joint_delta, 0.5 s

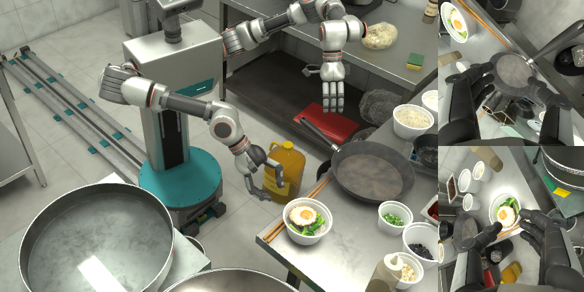R joints 126 16 -124 77 110 -40 163, 806 -86 189, 60 32 -73, -11 -88 -47, 30, tips 0 -25 145, 23 23 146, 0 23 146, -23 23 147. L joints 135 43 -121 76 -63 74 166, 652 275 234, 41 -16 -90, -66 63 -41, 59, tips 0 39 145, 23 -38 147, 0 -38 147, -23 -38 147. Torso joints 459. Base. Camera 1412 -644 1139, -61 38 -69, 53 85 0

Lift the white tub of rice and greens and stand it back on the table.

R547518479565465510534499t500500500i500499500m500500500r500499500 L500500500500500500500501t500500500i500500500m500500500r500500500 B500500500
